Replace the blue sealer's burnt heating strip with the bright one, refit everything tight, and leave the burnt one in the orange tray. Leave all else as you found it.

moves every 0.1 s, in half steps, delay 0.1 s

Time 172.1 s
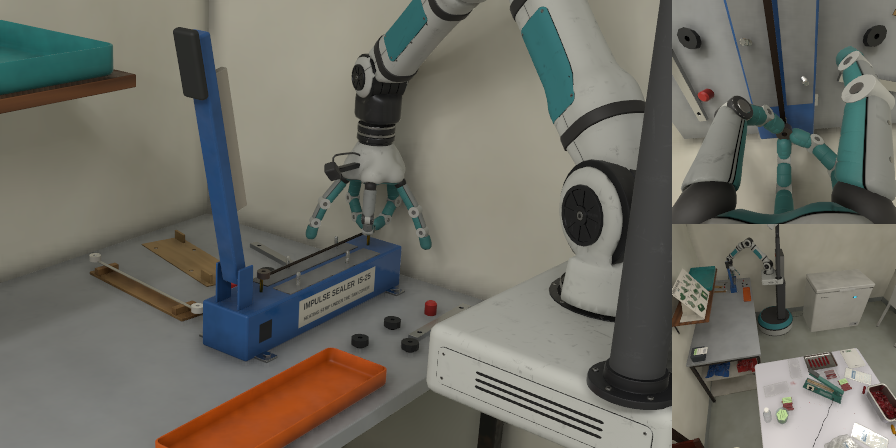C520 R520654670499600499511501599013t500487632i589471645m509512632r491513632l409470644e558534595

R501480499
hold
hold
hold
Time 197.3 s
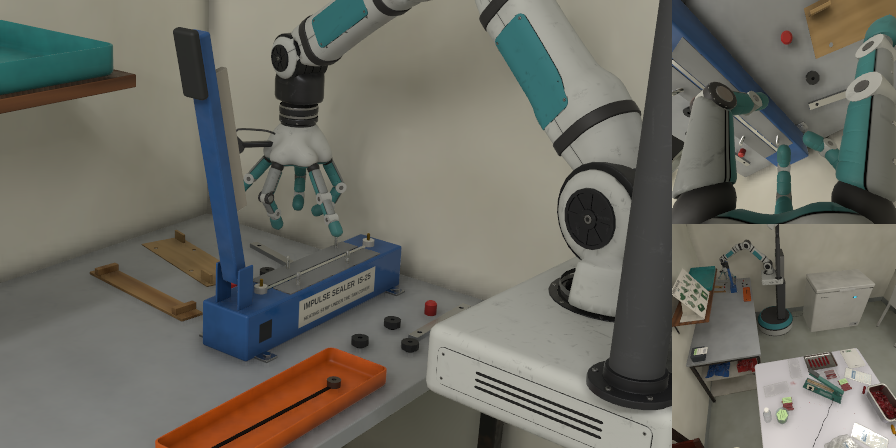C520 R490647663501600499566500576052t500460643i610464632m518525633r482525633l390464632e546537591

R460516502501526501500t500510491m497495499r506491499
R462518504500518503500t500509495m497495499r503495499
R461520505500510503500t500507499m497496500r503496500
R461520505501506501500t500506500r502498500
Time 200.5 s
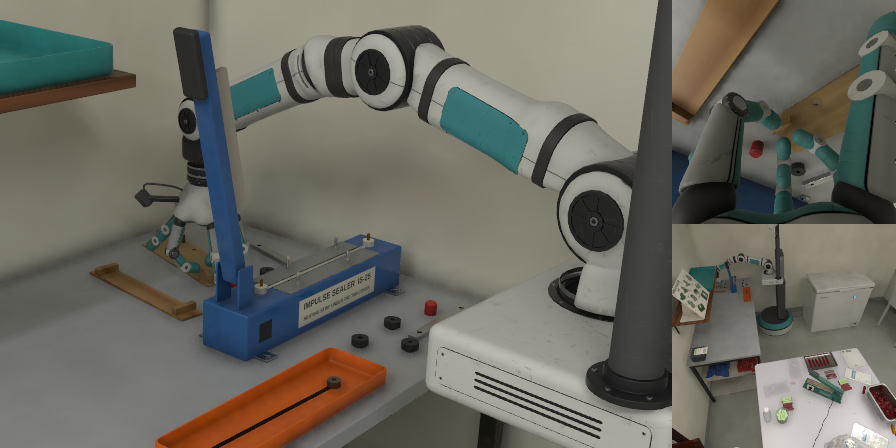C520 R455674667500600500580500560020t500481633i611464630m511515632r489514633l390464632e523574601

Rt500505500
Rt500505500m497496500r503496500
Rt500505500m497496500r503496500
Rt500505500m497496500r503496500l498499498
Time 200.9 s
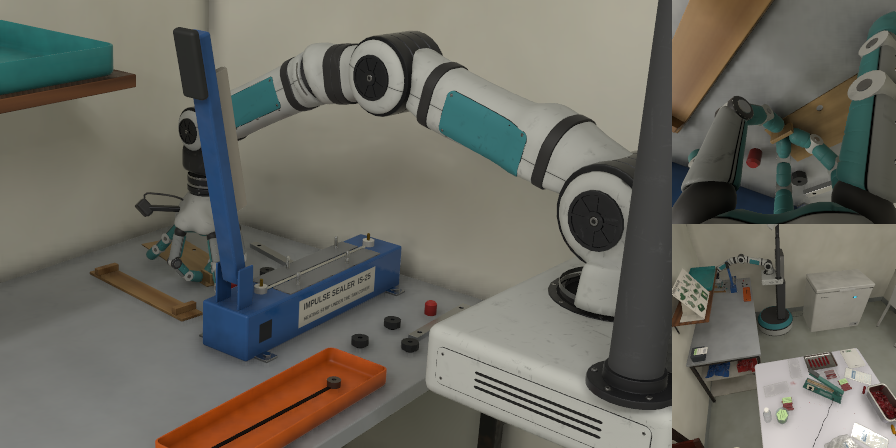C520 R455677667500600500580500560011t500487633i611464630m508511633r492511633l389464631e523576601

Rt500505500m497496500r504496500
Rt500500499r501499499
Rt500509492i500501500m495493493r506493492l500500499
Rt500517483i497501502m490487485r510486484l502501502
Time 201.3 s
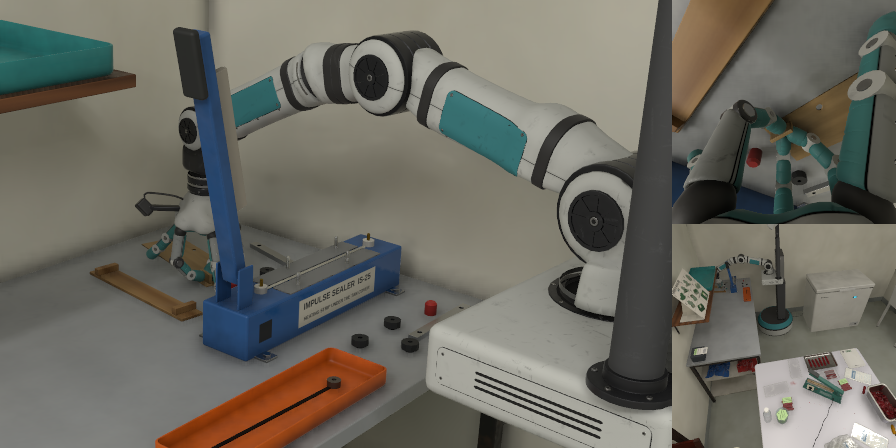C520 R455677667500600500580500560005t500490634i611464631m507508634r493508634l389464631e523576601

Rt500523476i495502505m487483478r514482478l505502504
Rt500522478i494502505m487483480l506502505
Ri495501504l506502505
Ri496501503l506502505
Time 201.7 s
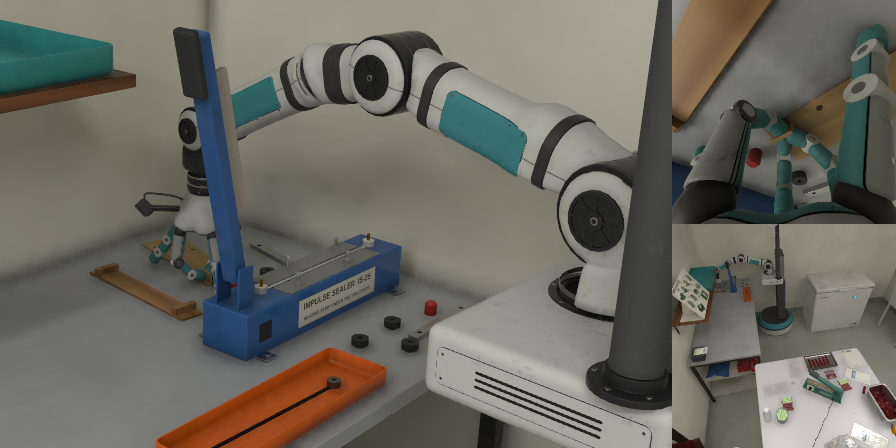C520 R455677667500600500580500560003t500491632i605466637m505508632r495508633l395466636e523576601

Ri496501502
hold
Ri498501502m489482480r512481479
R503494500i493502504
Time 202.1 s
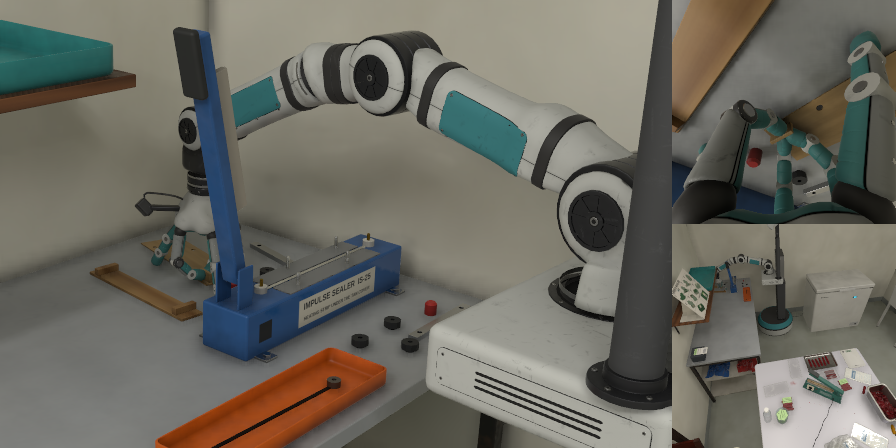C520 R455677667500600500580500560003t500491632i600467639m505508632r495508633l399467639e523576601

R503482500500498503500
R503460500500490503500i495502503
R506436500500478500500i496501502
R518412497500456500500i496501502m489482481
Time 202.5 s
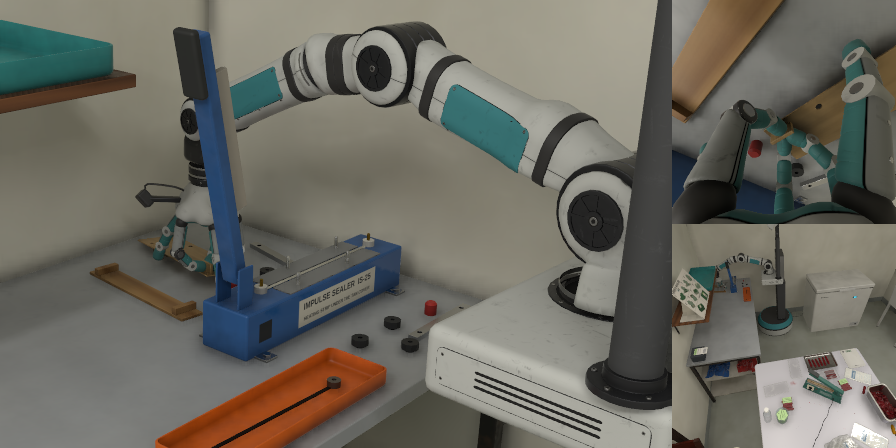C520 R455671667499600500576501564003t500491632i595469643m505508632r495508633l400468640e524573600

R535396494500432500500
R563398489500420500500
R590416486500418500500i498501501r512480478
R611442483500416500500
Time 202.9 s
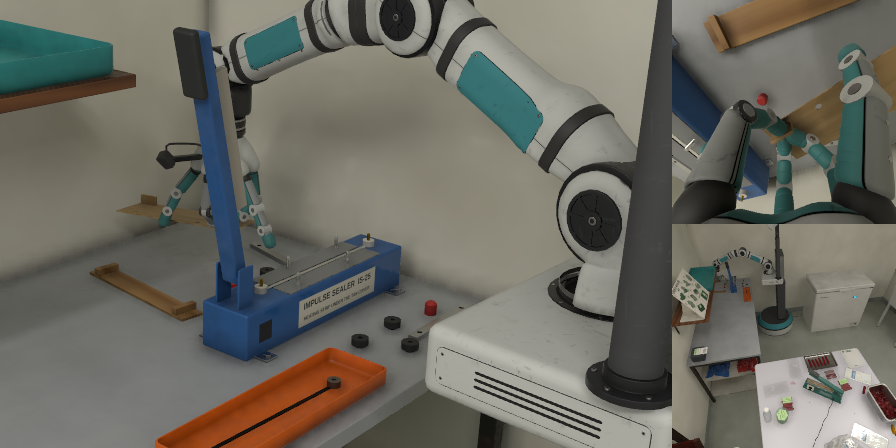C520 R465651665499600500536500593003t500491632i591470644m505508632r495508633l400468640e530556597

R621464481499416499500
R626484481500416497500
R628494482501416499500
R628500479500416500500
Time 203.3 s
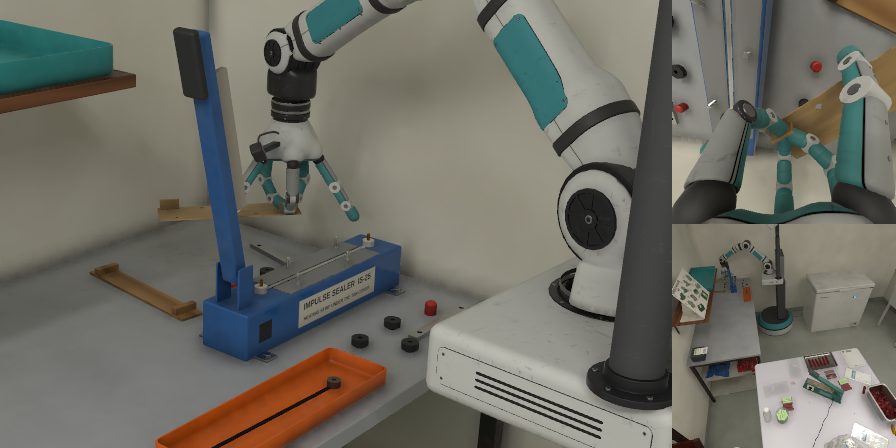C520 R491645661500600500475500597003t500491632i590471645m505508632r495508633l400468640e545537591

R625504480499418499500
R608512483500426497500
R586516488500440497500i499500500m490481481r511480478
R548512491499464499500
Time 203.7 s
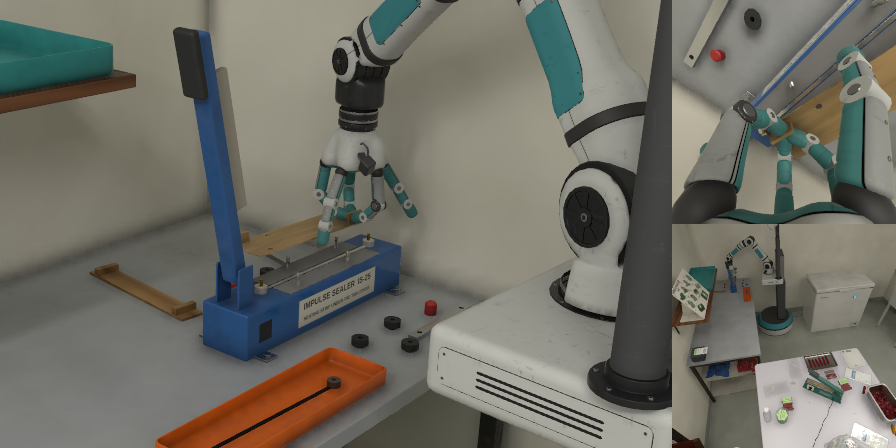C520 R515647657500600500427500568003t500491632i590471645m505508632r495508633l400468640e557527586

R517504496
hold
hold
R500510500
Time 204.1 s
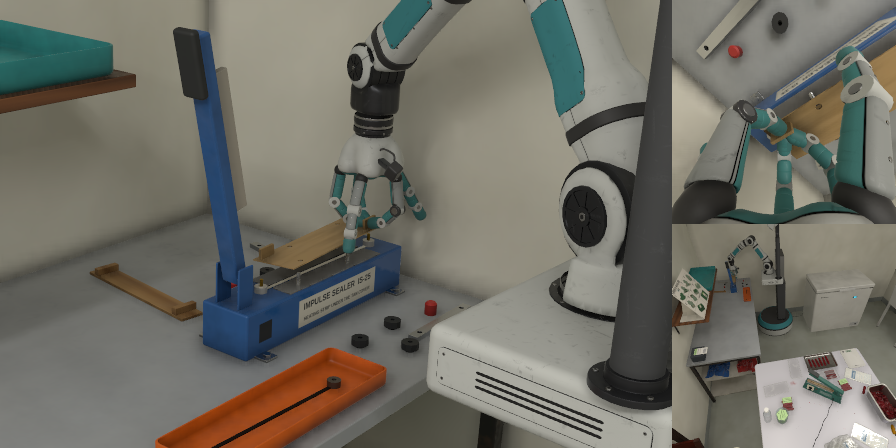C520 R519648657500600499420501560003t500491632i589471645m505508632r495508633l400468640e560526585

R500524503500502500500
R500532503
R500532500
R501530499
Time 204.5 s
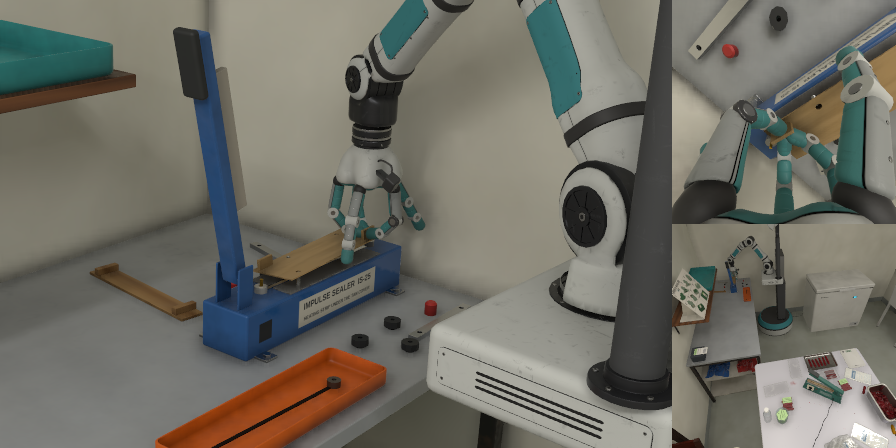C520 R519653657501600499421501561003t500491632i589471645m505508632r495508633l400468640e558528587

R501528499m491481482r511479477
R501516499
hold
hold
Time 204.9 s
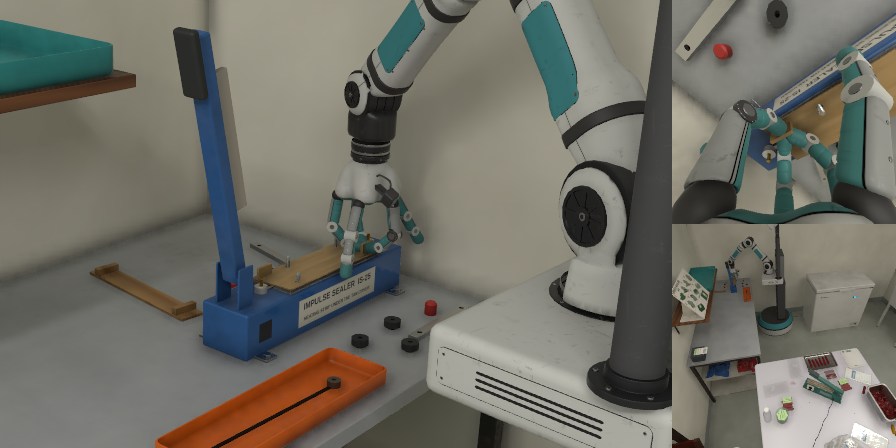C520 R518658657501600499421501561003t500491632i589471645m505508632r495508633l400468640e557530590

hold
hold
hold
R501500499
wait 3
Rt500512489m496490492r506488489
Rt500500499m500499500r500499500
Rt500499500m500501500r500501500
Rt500499500m500501500r500501500
Rt500499500
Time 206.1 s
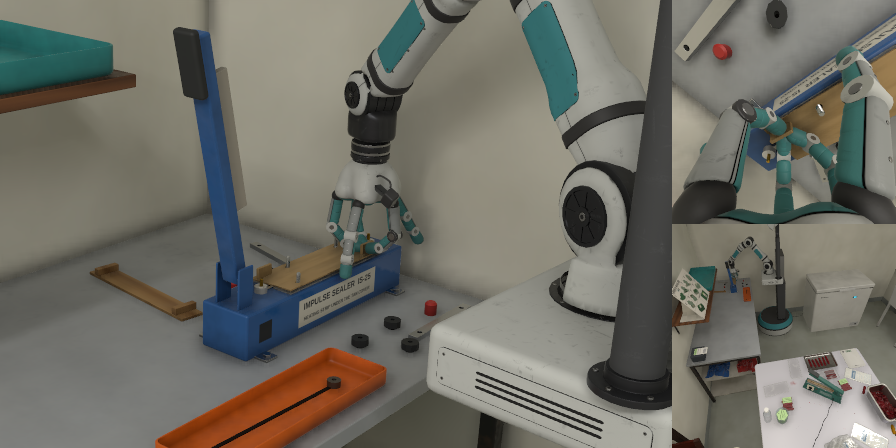C520 R518658657500600499421501561004t500490633i589471645m506508633r494508633l400468640e557530590

Rm500501499r500501499
Rt500495499i502500499m502504499r498504499l499500499
Rt500491499i512496494m504506499r496506499l494498495
Rt500492500i513496492m504506500r496506500l490497492
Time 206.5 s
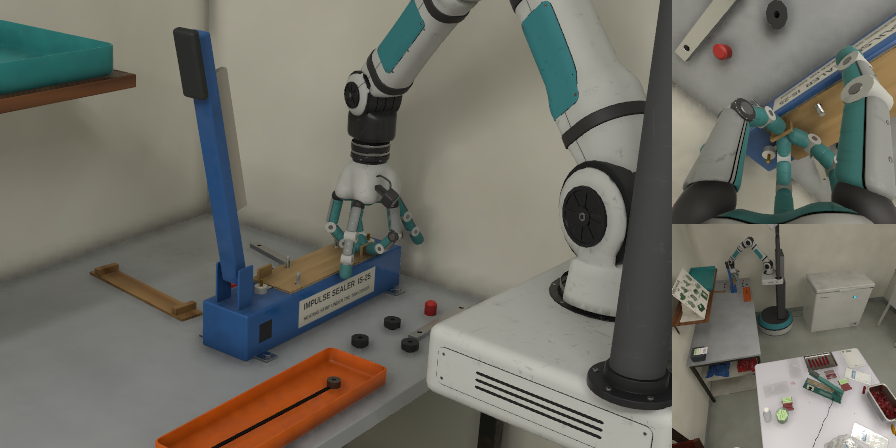C520 R518658657501600499421501561008t500488633i589471645m507510633r493510633l400468640e557530590

Ri513496492r497504500
Ri512496491l493497494
Ri510497492l496498496
Ri508497494l497499497
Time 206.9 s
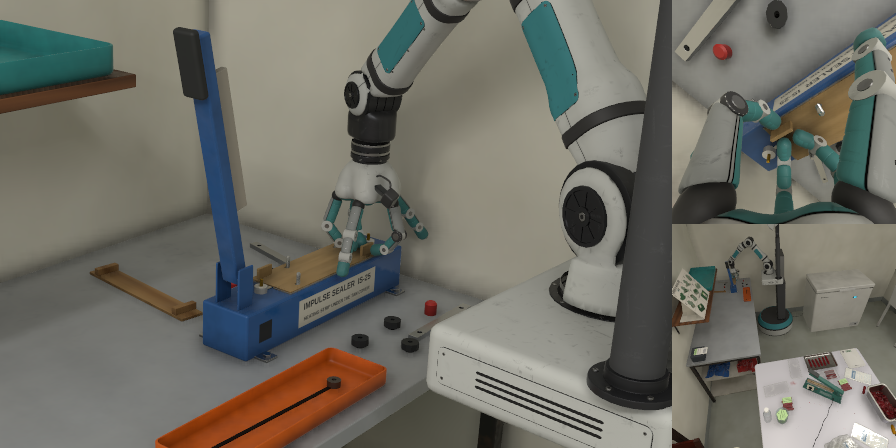C520 R518658657501600499421501561023t500480632i605466636m511516632r489516633l391465632e557530590

hold
R499482501t500498500i503499498m502502500r498502500
R496450504
R485436516501520501500
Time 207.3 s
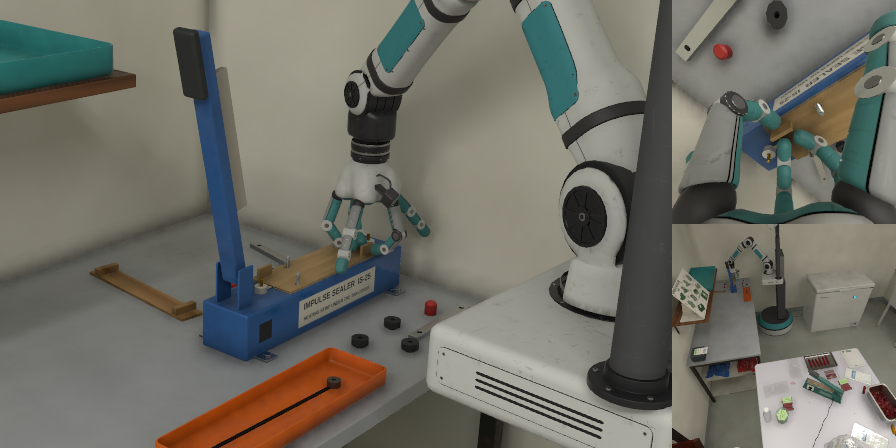C520 R518657657501600499421501561024t500480633i612463629m512516633r488516633l388464630e557530589

R471452533500558500500
R459474544500588500500i501500499
R456486547500600500500
R459490544500602500500
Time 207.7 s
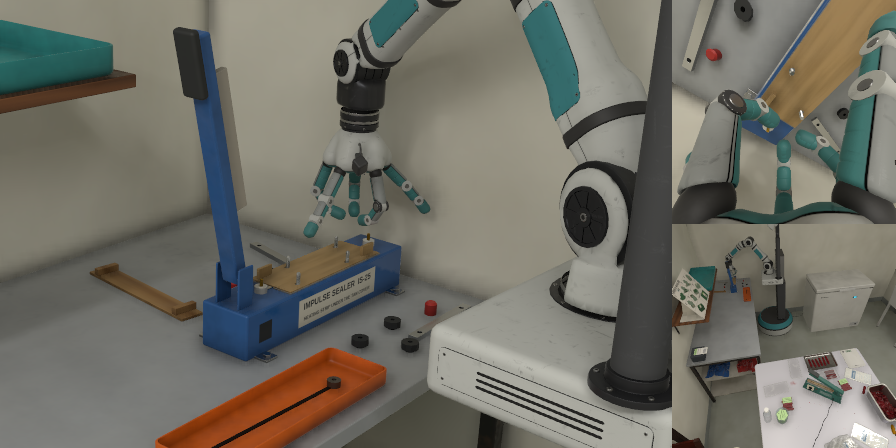C520 R512647664500600499448501585028t500478633i612464630m513518633r487518633l388464629e556530590

R460494542500604500500
R460496542501604501500
R460498542503604500500
R457502545500598500500
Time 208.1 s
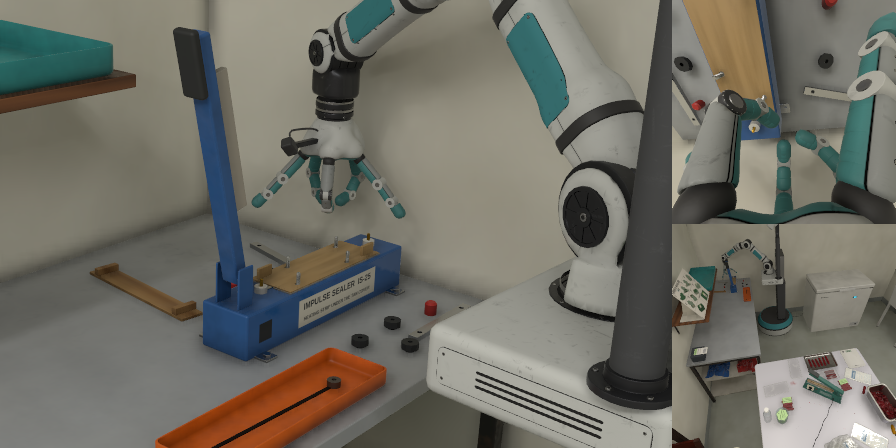C520 R503646673500600499522501598028t500478632i611464631m513518633r487518633l388464629e551538596

R452510551500586500500
R447524557501568501500
R446550559501538501500
R451572553
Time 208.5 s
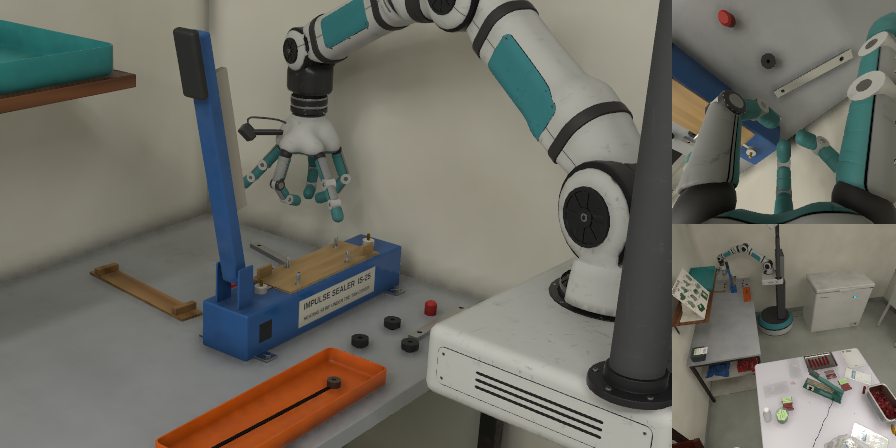C520 R493649685500600499576500566028t500478632i611464631m513518633r487518633l388464629e544551604

R467582535
R484578518
R495548506
R500516500
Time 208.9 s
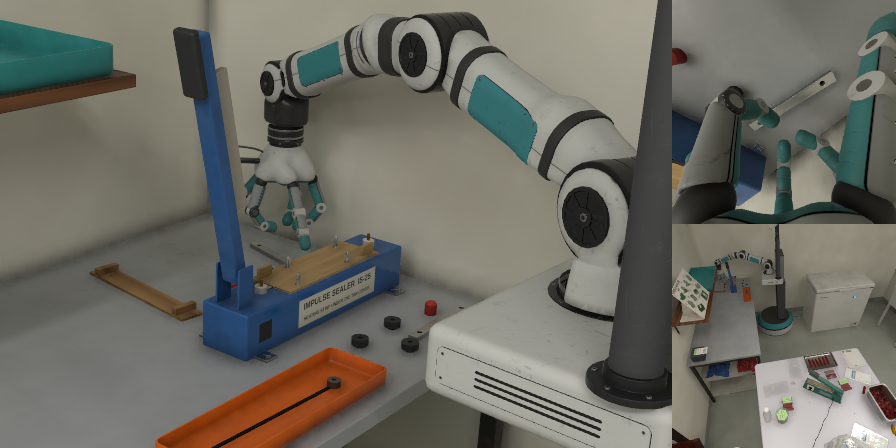C520 R485665693500600499579500561028t500478632i611464631m513518633r487518633l388464629e538572612

hold
hold
R503522500
R503546500
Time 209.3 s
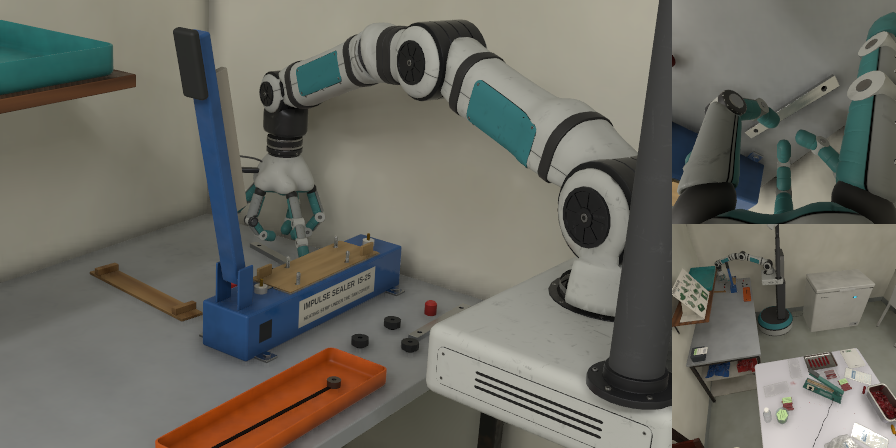C520 R484667693500600499579500561028t500478632i611464631m513518633r487518633l388464629e538573612

R503552500
R500536500t500502500m499499500r501499500
R501520499t500505500m497496500r503496500
hold
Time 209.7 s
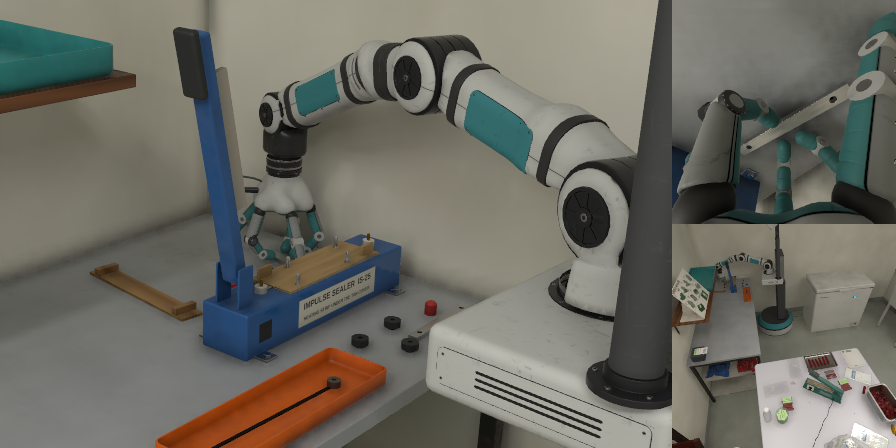C520 R485677693500600499579500562028t500479632i611464631m513518633r487518633l388464629e537579613

Rt500505500m497496500r503496500
Rt500505500m497496500r503496500
Rt500505500m497496500r503496500
Rt500502498m499498498r501498498
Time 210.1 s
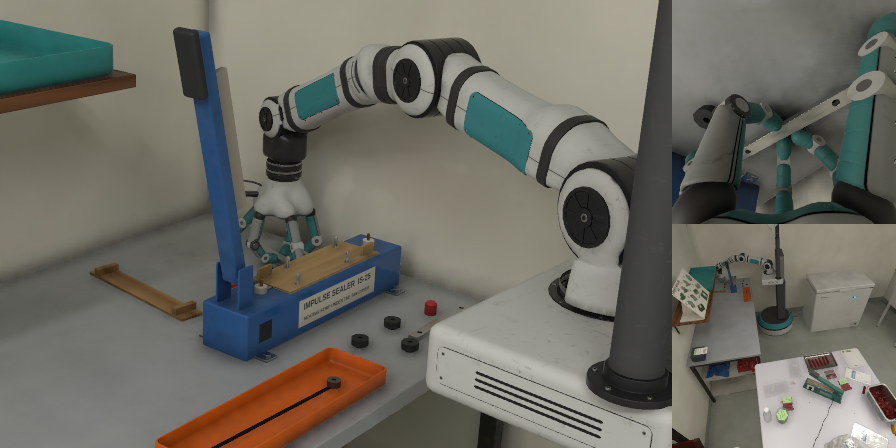C520 R484678693500600499579500562017t500484633i611464631m510514633r490514633l388464629e537579614

Rt500505495i499500501m497495495r503495495l504501503
Rt500509492i496501503m495492492r505492492l506502505
Rt500510492i493502506l506502505
Rt500510493i494502505m495491493r505491493l506502505
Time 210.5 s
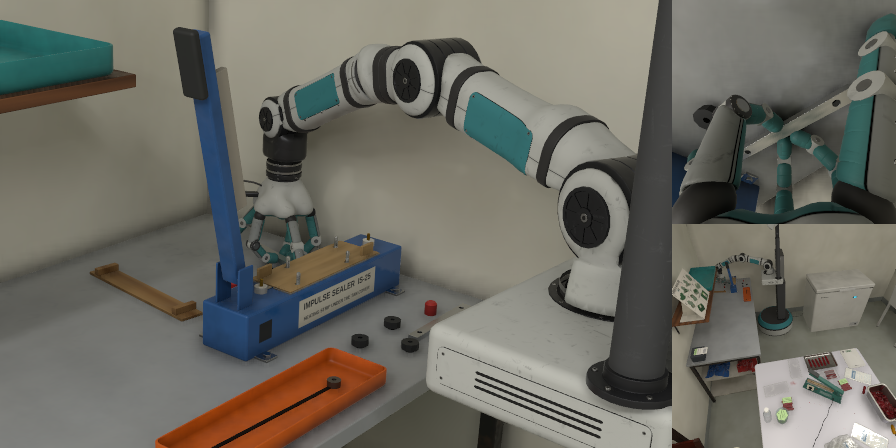C520 R484678693500600499579500562015t500485632i610464632m508513632r491513632l391465632e537579614

Ri494502505m496491494l506502505
Ri494502505m497491494r503491494l506502504
R501492499501502499500m498491494l506502504
R501482499501500499500i495502504l506502504
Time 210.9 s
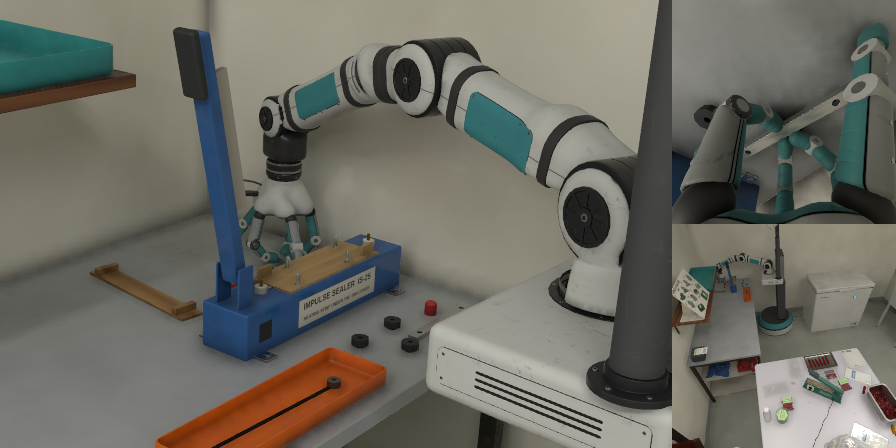C520 R484678693500600499579500562014t500485632i605466636m507513632r493513632l395466636e537579614

R503464497500492500500m498490494r502490494l506502504
R504440496500480500500i498501502l507502504
R506412487500456500500l507502504
R508396475500434500500m499490494l507502504
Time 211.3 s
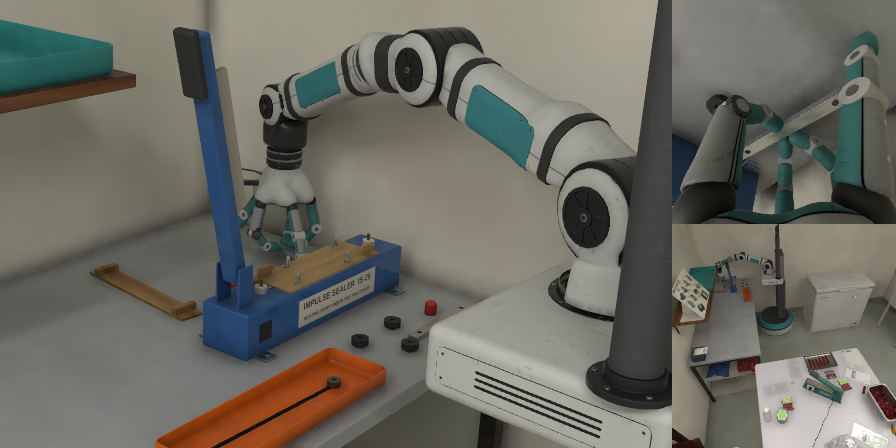C520 R485671693500600500575500567014t500485632i600468640m507513632r493513632l403468641e538574612

R515398452500422500500t500511492i499500500r501490494l506502503
R523412429500420500500
R530432409500418500500i498501501
R535454394499416499500i495501503m500490494
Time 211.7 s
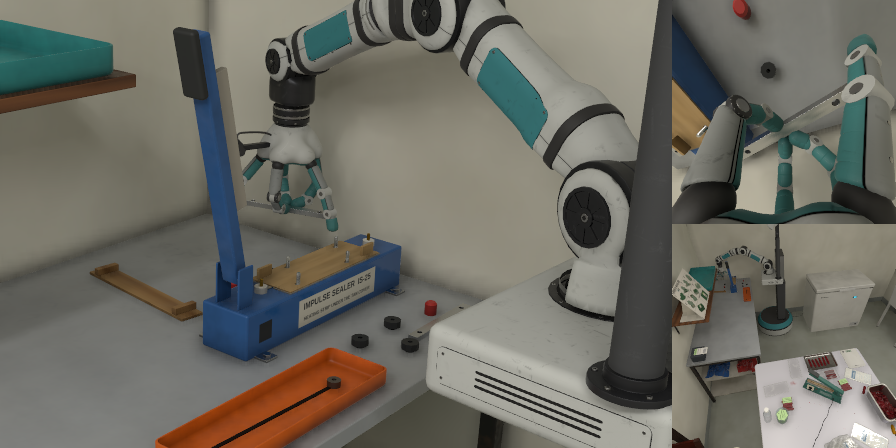C520 R488650684500600501530499595014t500485632i598468641m507513632r493513632l410471645e542553604

R538478384499416499500
R540492383499416499500
R538500381499416499500i498501501m500489494r500489494
R538504384499418499500
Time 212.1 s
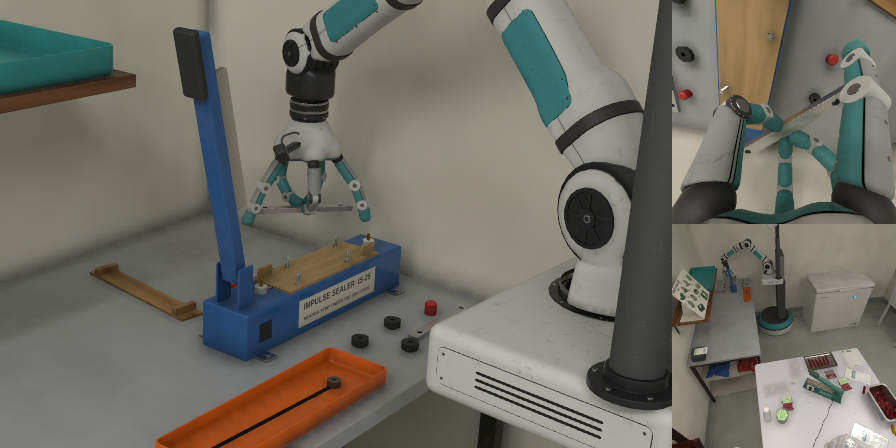C520 R495645660500600501469499595014t500485632i594469643m507513632r493513632l411471645e549532588

R533512399497426500500
R528520420497438500500i499501500m501489494r499489494
R516516455499464499500
R506506484500488500500i498501501
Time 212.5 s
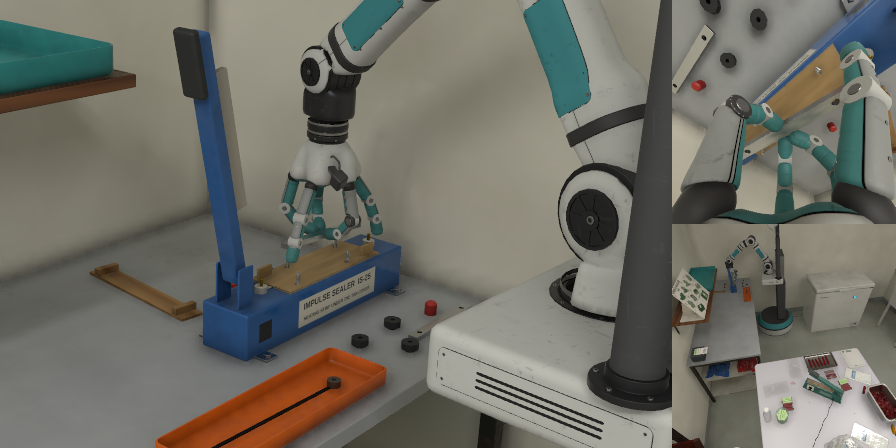C520 R502647638500600500424500565013t500485633i593470644m507513632r493513632l411471645e555523576

Ri497501501
hold
R503496500499500499500
hold
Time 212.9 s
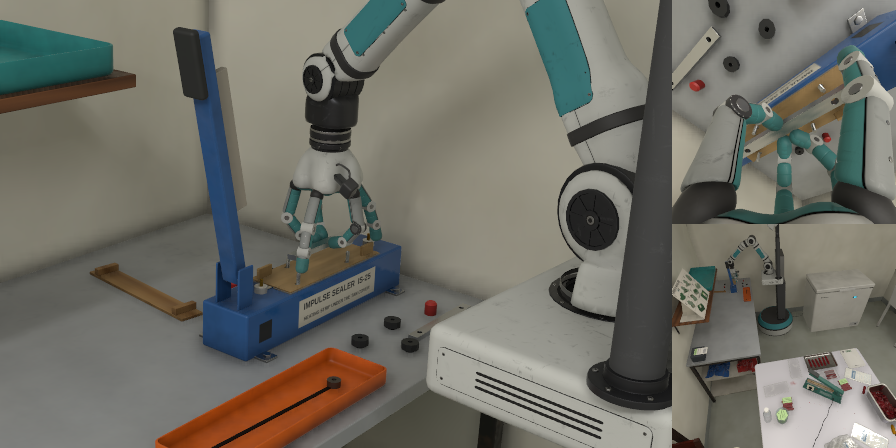C520 R502648636500600500420500560014t500484633i589471645m508512632r492512632l411471645e555522576

R501504501
R502518504
R502528504501500501500t500512490m501490494r499490494
R501532501
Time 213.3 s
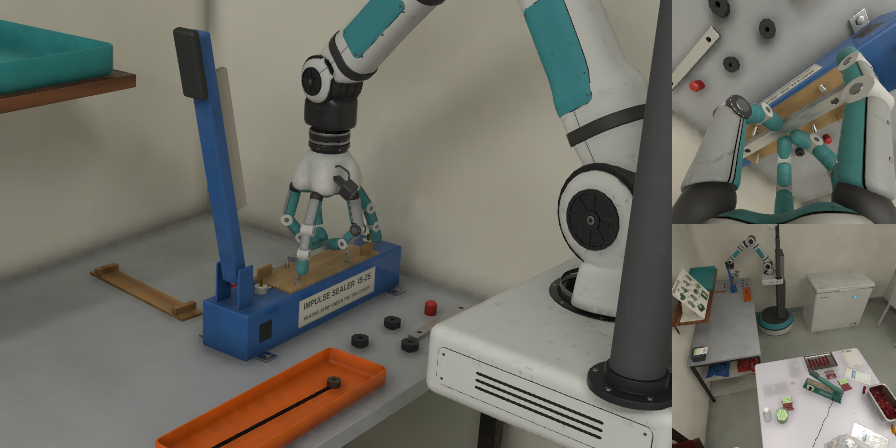C520 R502650637501600500420501560014t500484633i589471645m508512632r492512632l411471645e554523577

R501532499
R501530499
R503524500
hold
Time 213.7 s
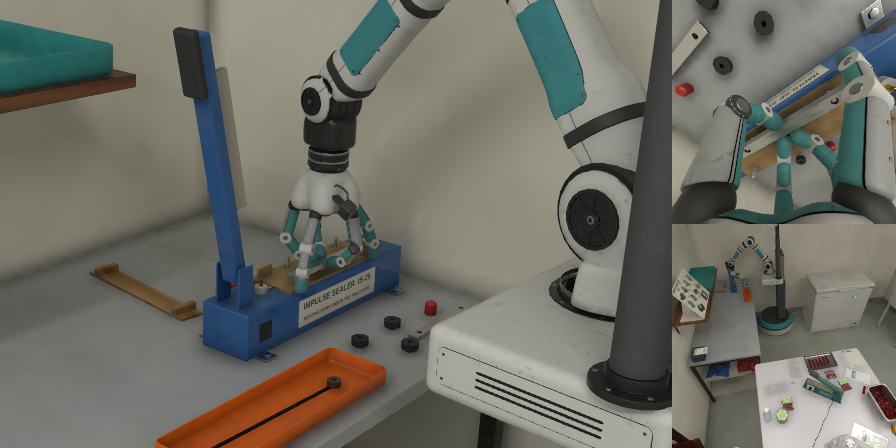C520 R502657637500600500420500560014t500484633i589471645m509512633r491512633l411471645e552526579

hold
hold
hold
Rt500507494m500495497r500495497
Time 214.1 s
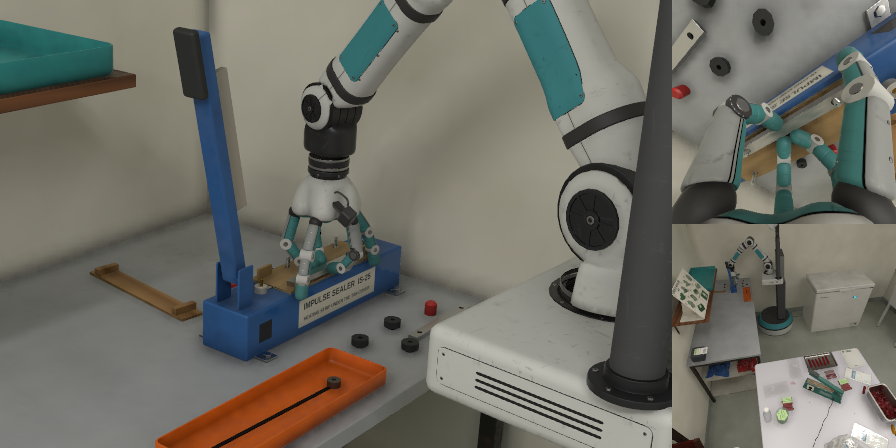C520 R502659637500600500420500560014t500484633i589471645m509512633r491512633l411471645e551526580

Rt500501500m500499500r500499500
Rt500499500m500501500r500501500
Rm501501500r499501500
Rt500498500
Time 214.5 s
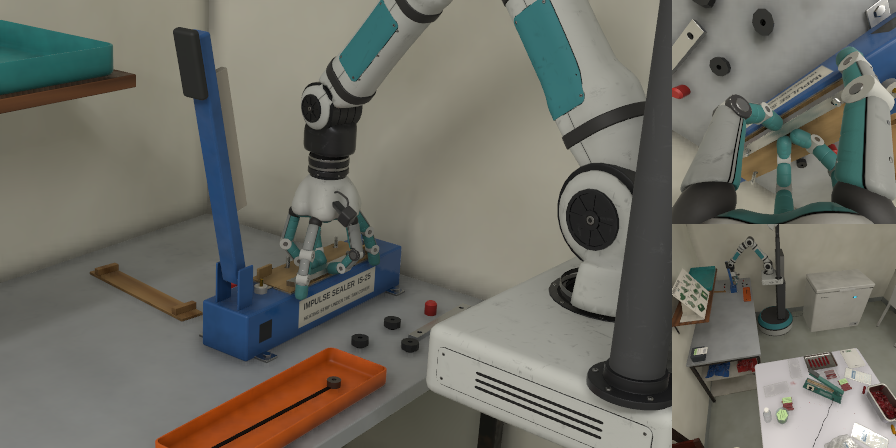C520 R502659637500600500420500560016t500483634i589471645m509513633r491513633l411471645e551526580

Rm501501500r499501500
Rt500495500i502499499m503504500r497504500l498500499
Rt500494500i511496494m504505500r496505500l489496494
Rt500496499i513495492l484495491
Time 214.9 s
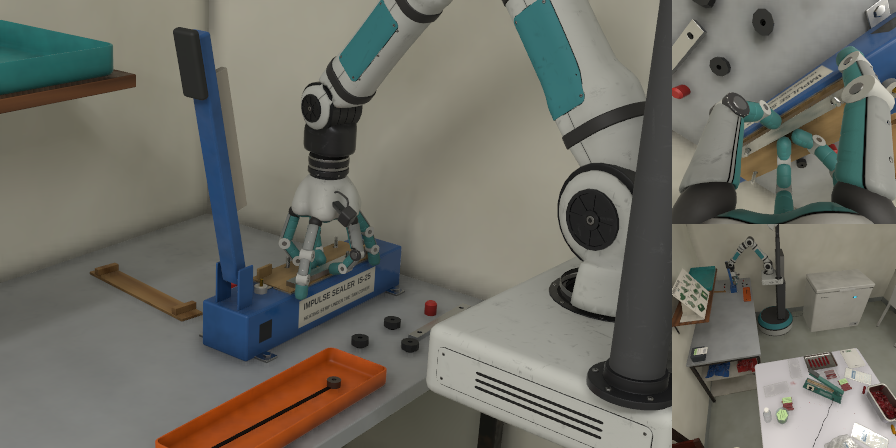C520 R502659637500600500420500560022t500480634i590471645m511515633r489515633l410471644e551526580

Ri516495490l487495492
Ri514495490l488496491
Ri511497492l491497492
Ri506498495l493498494
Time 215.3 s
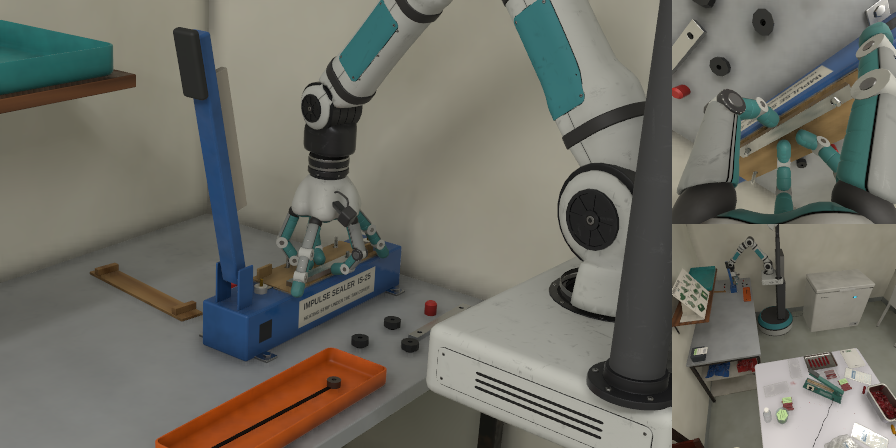C520 R502659637500600500420500560029t500477633i608465633m513518633r486518633l393465634e551526580

Ri503499497l496499496
R503486500500504500500t500501500m500499500r501499500
R504458498500516500500
R517442499499540501500l499500499
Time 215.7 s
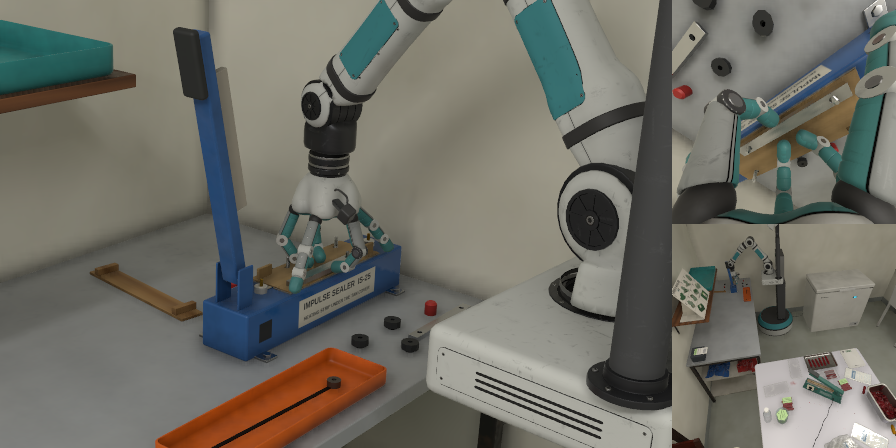C520 R503657637500600500422500562029t500478633i612464630m514518633r487518633l388464629e551526580

R538448496499570501500l499500500
R556464497500592500500
R566478495500602500500
R569488494500604500500
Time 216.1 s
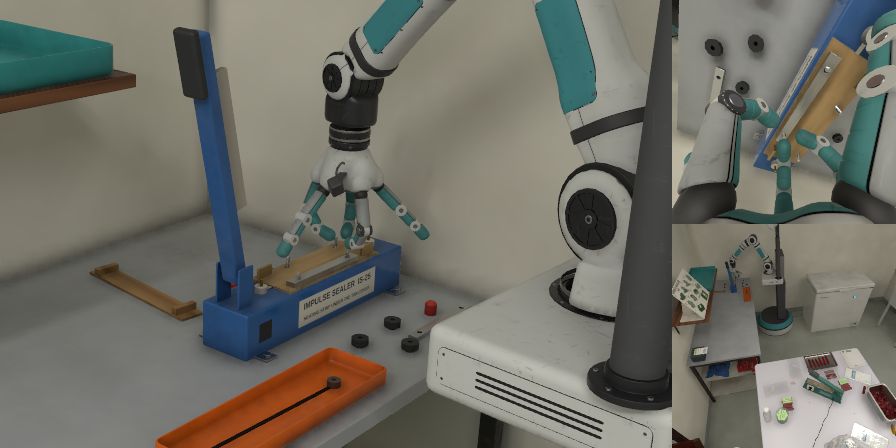C520 R511647636500600500466499594028t500478633i613463629m513518633r487517633l386463629e559521574

R570494493499602499500
R570496493497602500500
R571500496500602500500
R571506496500602500500
